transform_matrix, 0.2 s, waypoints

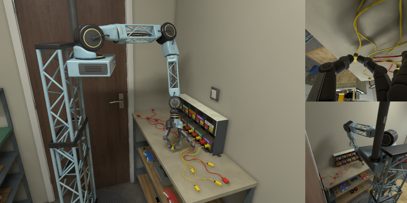R 543 -44 55, -8 -37 -93, 98 -20 0, 7, tips 0 -19 175, 30 125 156, 0 12 177, -30 124 157. Base. Camera 285 -1076 737, 11 94 -34, 99 -11 2
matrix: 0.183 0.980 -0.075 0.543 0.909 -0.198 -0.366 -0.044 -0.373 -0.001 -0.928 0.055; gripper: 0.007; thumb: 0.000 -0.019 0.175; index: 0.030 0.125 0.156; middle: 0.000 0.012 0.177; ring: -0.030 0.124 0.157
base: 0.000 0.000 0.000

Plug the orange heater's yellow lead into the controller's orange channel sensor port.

matrix: 0.030 0.999 -0.014 0.540 0.927 -0.033 -0.373 -0.027 -0.374 -0.002 -0.928 0.077; gripper: 0.000; thumb: 0.000 0.005 0.164; middle: 0.000 -0.022 0.158
